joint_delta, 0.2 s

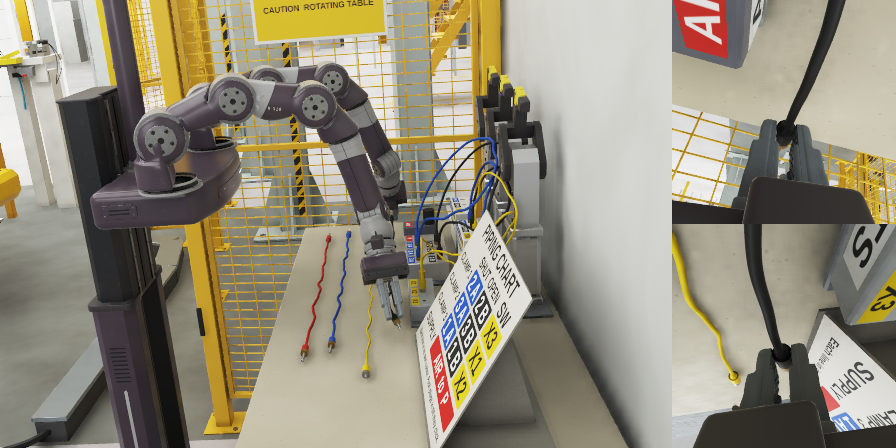R joints -13 68 20 76 -72 40 -22, 503 -230 53, 15 -60 -79, 98 20 4, 13. L joints 14 77 1 79 -72 34 -34, 505 424 54, 2 55 -83, -100 -6 -6, 13. Torso joints 875. Base. Camera 521 -1586 702, -8 95 -31, 99 6 -8

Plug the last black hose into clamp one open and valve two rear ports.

R506435513547519461529487 L514431516560503450551487 B500500500
